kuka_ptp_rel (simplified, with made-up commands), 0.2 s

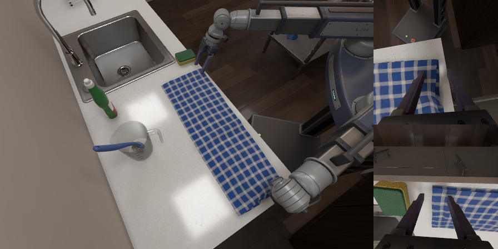R joints -10 115 96 11 -71 -32, 720 -7 940, 29 23 -93, -64 77 -1, 53. L joints 48 51 51 -4 -111 -8, 320 490 939, -28 -22 -93, -64 77 1, 51. Torso joints 672. Camera 604 637 1623, 13 -42 -90, -97 -25 -2

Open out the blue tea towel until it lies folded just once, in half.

R: PTP_REL {A1 -0.15, A2 0.5, A3 0.5, A4 -0.52, A5 -0.28, A6 0.22}
R: GRIP(49.7)
L: PTP_REL {A1 0.03, A2 -1.1, A3 -1.2, A4 -0.01, A5 0.00, A6 -0.03}
